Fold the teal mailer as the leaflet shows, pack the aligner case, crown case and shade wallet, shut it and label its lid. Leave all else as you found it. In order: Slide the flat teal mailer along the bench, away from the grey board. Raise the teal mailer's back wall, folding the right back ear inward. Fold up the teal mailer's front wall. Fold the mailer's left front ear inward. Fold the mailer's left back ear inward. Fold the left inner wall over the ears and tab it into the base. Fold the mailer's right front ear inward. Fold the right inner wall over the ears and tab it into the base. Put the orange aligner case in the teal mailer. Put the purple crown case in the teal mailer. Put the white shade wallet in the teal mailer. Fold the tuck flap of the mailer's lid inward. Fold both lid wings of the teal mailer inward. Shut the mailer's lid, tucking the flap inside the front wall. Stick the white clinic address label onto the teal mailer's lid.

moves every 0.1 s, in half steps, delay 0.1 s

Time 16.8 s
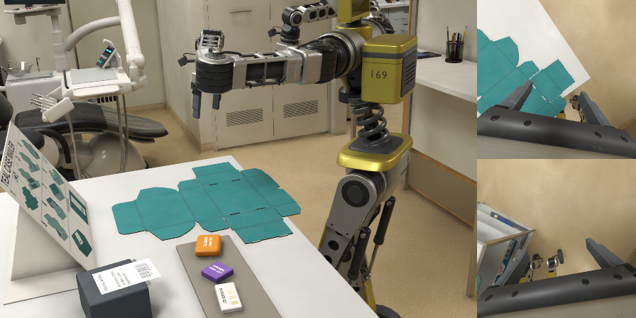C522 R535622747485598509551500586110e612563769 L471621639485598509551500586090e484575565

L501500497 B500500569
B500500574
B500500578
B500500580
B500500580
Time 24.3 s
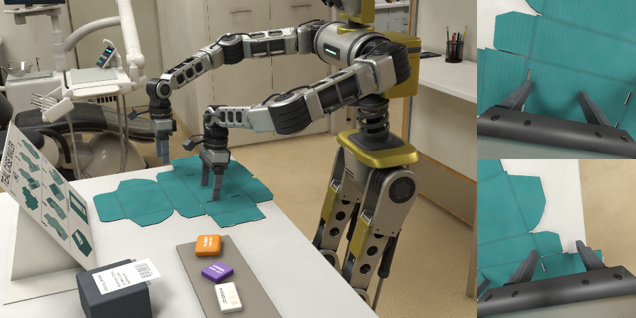C522 R435658644496599488466510593074e489584695 L473668603483598493462500593090e526598552

R491504494499494498500 L498528534
L502526517
R497502495500498500500 L504524507
hold
hold
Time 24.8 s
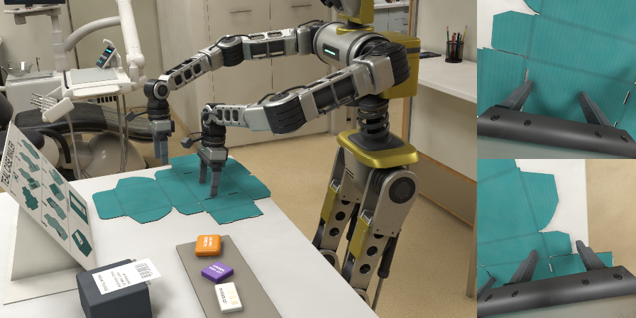C522 R434658642498599488462511592074e489585693 L471668608483598493462500593090e524599557

hold
R494530499499500506500
R492556498495500511500e501520506
R494558499496498509500e503522505
R497540497e503518497
R500520490500500502500
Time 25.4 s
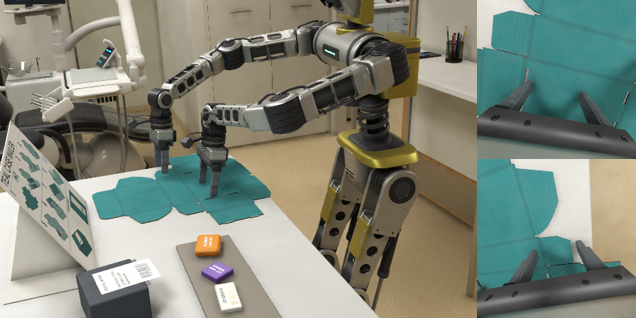C522 R433666642492599486461510591074e490589693 L471668608483598493462500593090e524599557

R504512484
R507512479
R510510474
R510500474
R507490479
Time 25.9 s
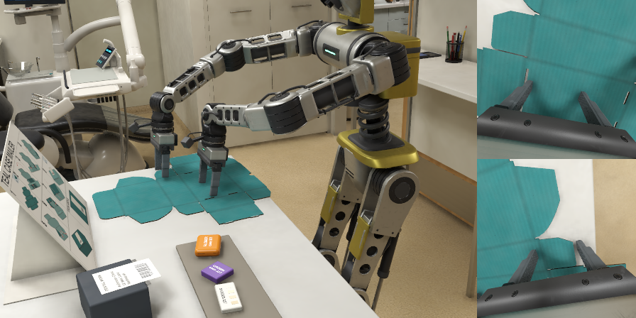C522 R434667640490599488462508592075e490589691 L471668608483598493462500593090e524599557

R507478479
R508474475
R503476486 L505524505
R501480494
R493486513
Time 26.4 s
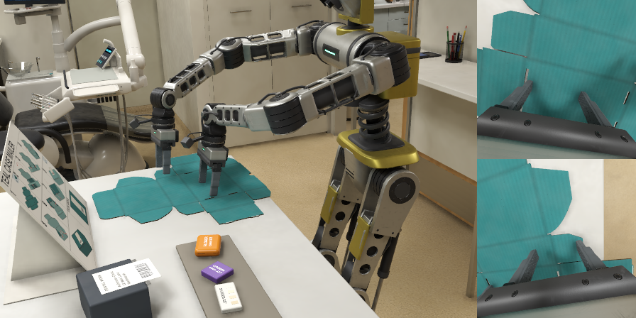C522 R435663636491599486461510591074e490587691 L471668608483598493462500593090e524599557

R485500529
R488528526
R493550511
R499540494e504516484
R504514484
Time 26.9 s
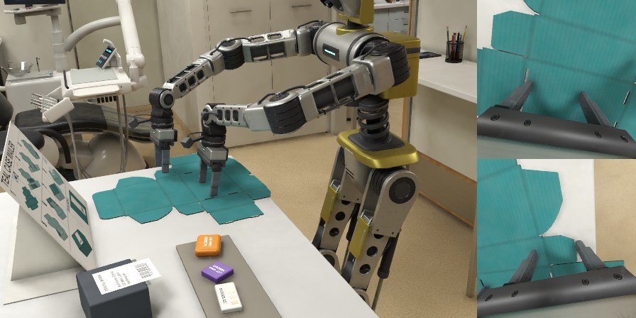C522 R434666640491599485461510591074e490589693 L471668608483598493462500593090e524599557

R507490481502500500500
R508478475504500501500
R510468467504500501500
R504468474505502503500
R504472466504500507500
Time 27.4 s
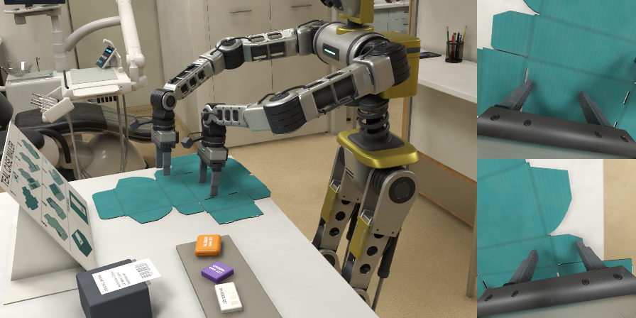C522 R435663636490599489461507592074e490586690 L471668608483598493462500593090e524599557

R505478460504500509500
R497488479502502511500
R489498504500502508477
R483504519498500508500
R484506517498500508468
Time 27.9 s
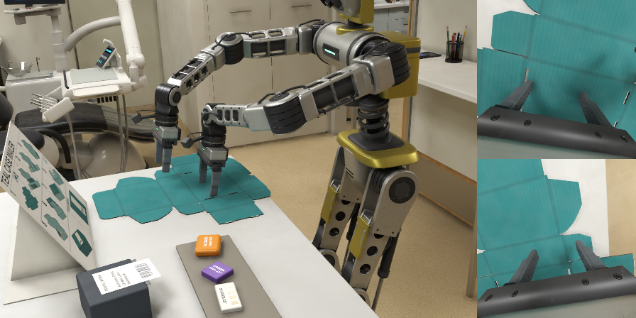C522 R435658630482598492462501593060e489582687 L471668608483598493462500593090e524599557

R489514512
R494520507500500502500
R497518503e500500498
hold
hold
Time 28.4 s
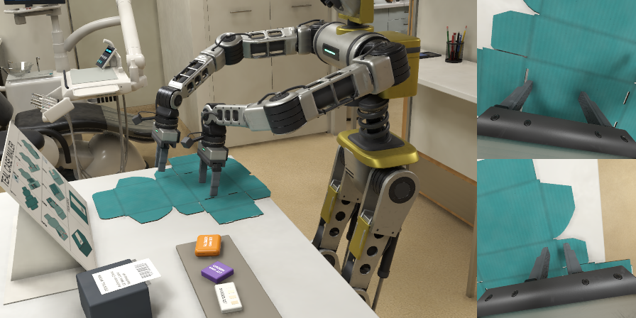C522 R433661633478597491462500593028e489583689 L471668608483598493462500593090e524599557

hold
R496502499500500500496
hold
R498502500500500500496
hold
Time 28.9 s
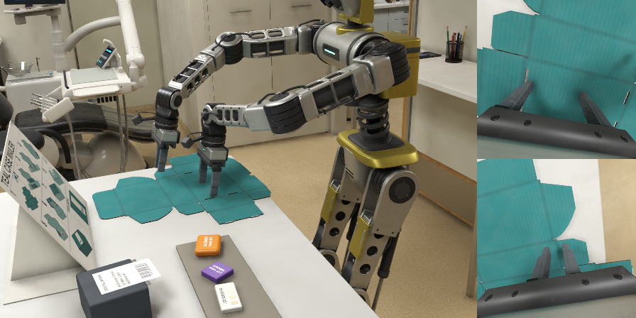C522 R433661633478597491462500592024e489583689 L471668608483598493462500593090e524599557

R498502501500500500496
hold
R498504500500500498496
hold
R498502500500500500497
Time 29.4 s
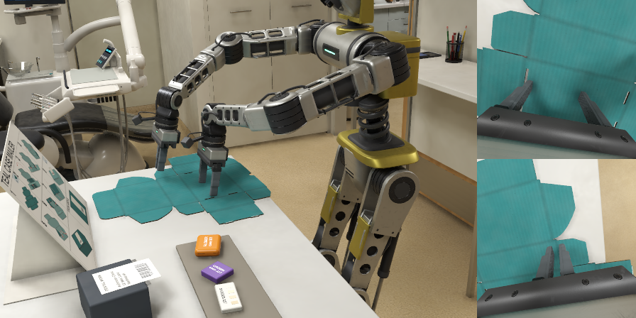C522 R433661633478597491462500592012e489583689 L471668608483598493462500593090e524599557

hold
R498502501500500500497
hold
hold
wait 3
R498480500500500500534
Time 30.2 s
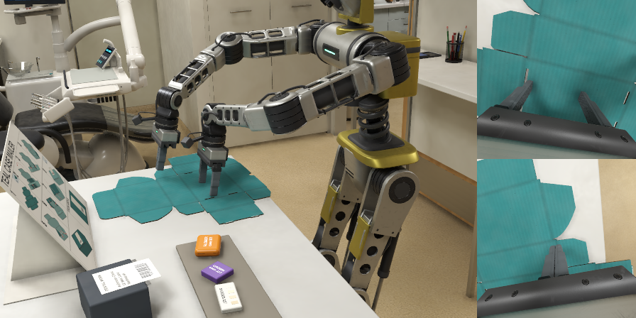C522 R433661633478597491462500592000e489583689 L471668608483598493462500593090e524599557

R498458500500500500540
R496446499500500500540
R497454503499500496534
R494482532495498486500
R495510556491496477500
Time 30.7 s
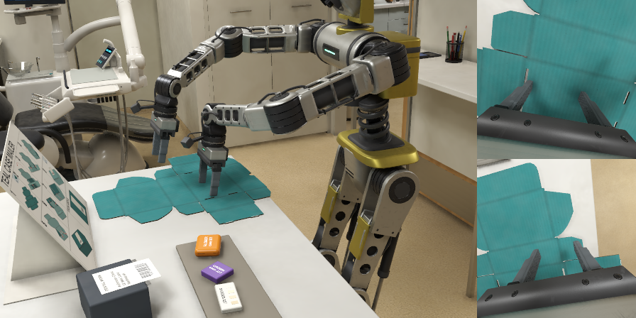C522 R433651633478597490462501592075e489577691 L471668608483598493462500593090e524599557

R494520550493498480500
R496514526495498488500
R498506508
hold
hold
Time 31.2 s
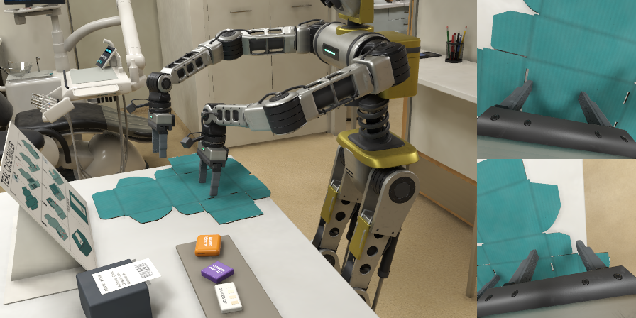C522 R433653642491598485461511591074e489581697 L471668608483598493462500593090e524599557

hold
R498528500
R500554500e500522490
R500566502500502498500
R498562501
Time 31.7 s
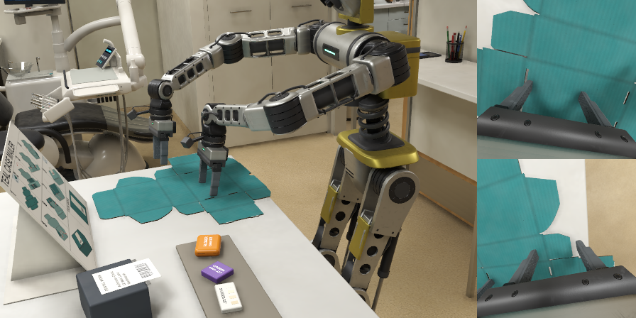C522 R433660642491598485461510591074e489584696 L471668608483598493462500593090e524599557

R500548500
R501532496
R502516490
R504512484
R507512479
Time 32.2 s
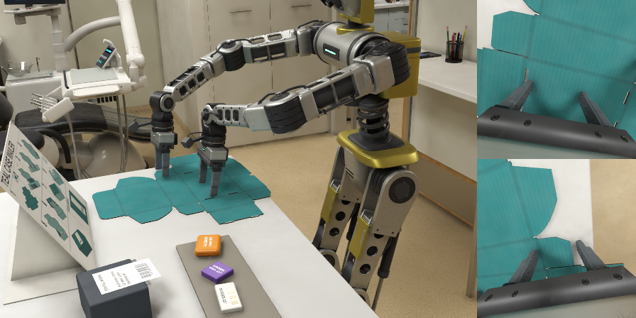C522 R433667642491599486462509592075e490589693 L471668608483598493462500593090e524599557

R510510474
R510500474
R507490479
R507478481
R508474477496498499500
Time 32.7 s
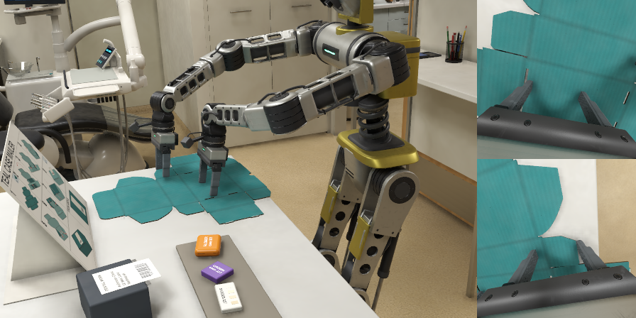C522 R434666640491599487462508592076e490589692 L471668608483598493462500593090e524599557

R510476476
R510480476
R501488494e501486506
R495502513
R492530517
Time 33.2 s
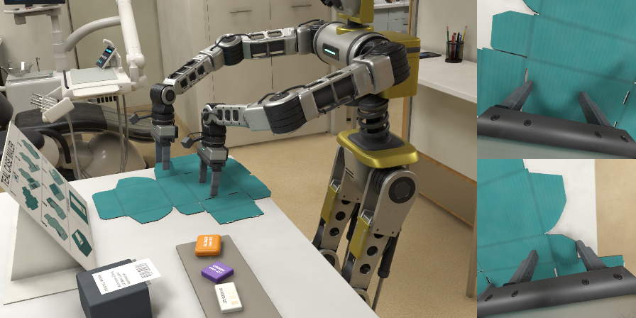C522 R435661638490599487461509592074e489584693 L471668608483598493462500592090e524599557

R493548511
R501538496
R503512486
R504490482502502500500
R505478479506500501500
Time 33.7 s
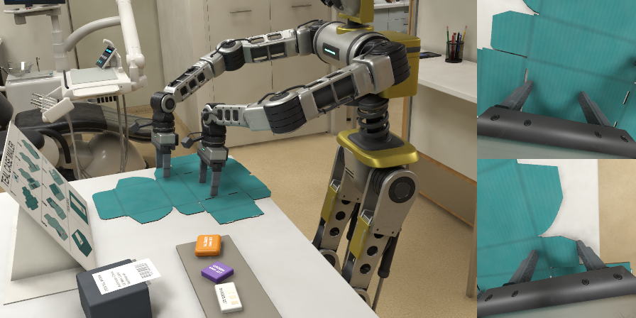C522 R434667640491599486462509592075e490589692 L471668608483598493462500592090e524599557

R507470471506500501500
R509468461503500503500
R512472449501500506500
R511480445500498508500
R502492467498498508500
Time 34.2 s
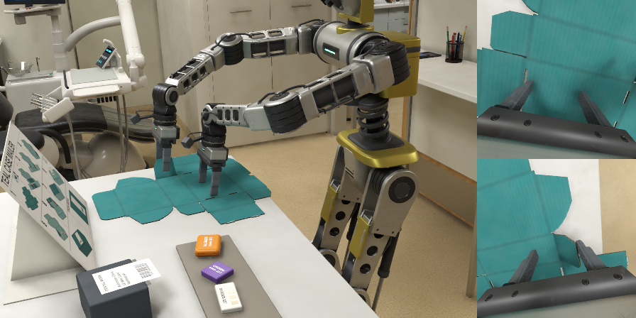C522 R436658632486599492463502593075e489583688 L471668608483598493462500592090e524599557

R490500500498500508477
R484504517498502508500e499486514
R484504515498500508460e499492514
R489514510499500506477e499504512
R494522507e499510504 Le499502506
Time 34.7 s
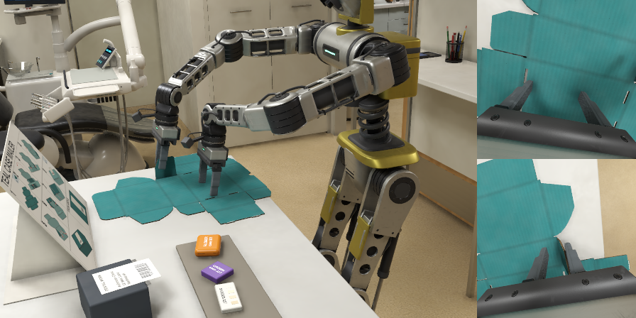C522 R434658632478597491462500593028e489581689 L471668608483598493462500592090e524599557

R497518503
hold
R498504500
hold
R498502500500500500495
hold
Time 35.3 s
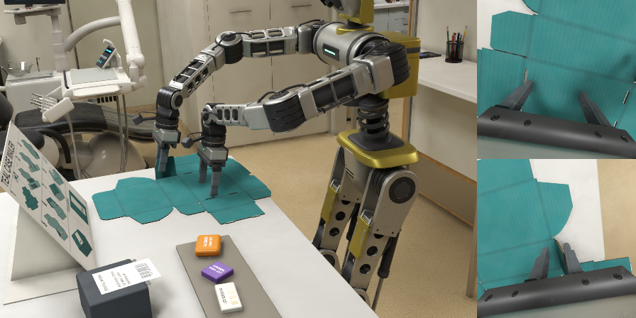C522 R434661633477597491462500593029e489582689 L471668608483598493462500592090e523598557

R496502499500500500495
hold
R498504500500500498495
hold
R498502500500500500496
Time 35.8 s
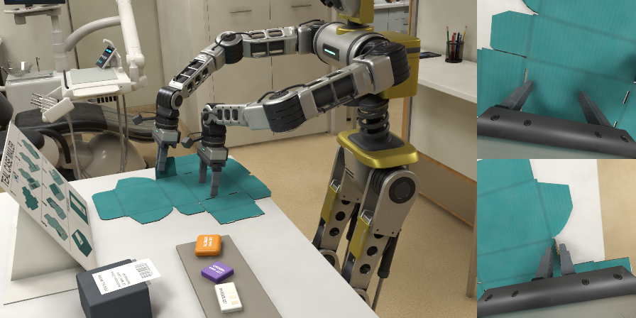C522 R434661633478597491462500593014e489582689 L471668608483598493462500592090e523598557

R498502500
R498502501500500500497
hold
R498502501500500500497
hold
